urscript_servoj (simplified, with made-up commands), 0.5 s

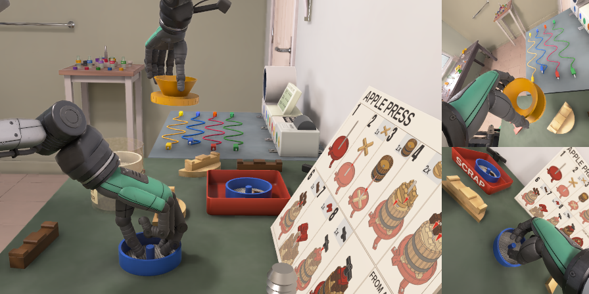R joints 67 59 -77 116 -143 57 -125, 517 -158 23, 7 1 -100, 97 23 7, 21, tips 15 28 125, 24 65 125, 6 65 125, -10 40 66, -22 39 59. L joints 138 27 -140 86 111 -102 151, 511 280 201, 1 2 -100, 41 -91 -2, 86, tips 13 10 123, 22 -95 125, 4 -86 126, -12 -84 121, -28 -86 110. Torso joints 237. Base. Camera 607 -770 355, 1 96 -28, 100 -1 2
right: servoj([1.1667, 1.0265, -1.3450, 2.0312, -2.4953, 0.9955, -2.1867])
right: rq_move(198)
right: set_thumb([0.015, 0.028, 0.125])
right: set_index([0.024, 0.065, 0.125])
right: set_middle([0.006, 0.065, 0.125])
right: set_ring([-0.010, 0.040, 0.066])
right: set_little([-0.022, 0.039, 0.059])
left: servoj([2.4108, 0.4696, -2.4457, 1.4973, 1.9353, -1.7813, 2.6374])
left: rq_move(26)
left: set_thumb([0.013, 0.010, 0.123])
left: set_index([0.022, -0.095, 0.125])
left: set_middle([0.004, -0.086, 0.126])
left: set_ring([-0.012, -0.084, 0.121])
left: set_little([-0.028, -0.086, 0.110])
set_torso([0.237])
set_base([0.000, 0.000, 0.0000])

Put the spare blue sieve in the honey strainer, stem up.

right: servoj([1.1661, 1.0272, -1.3449, 2.0313, -2.4967, 0.9948, -2.1860])
right: rq_move(225)
right: set_thumb([0.015, 0.034, 0.125])
right: set_index([0.023, 0.060, 0.125])
right: set_middle([0.006, 0.060, 0.125])
right: set_ring([-0.010, 0.040, 0.065])
right: set_little([-0.021, 0.039, 0.059])
left: rq_move(67)
left: set_thumb([0.016, -0.032, 0.126])
left: set_index([0.020, -0.069, 0.126])
left: set_middle([0.005, -0.068, 0.123])
left: set_ring([-0.012, -0.083, 0.121])
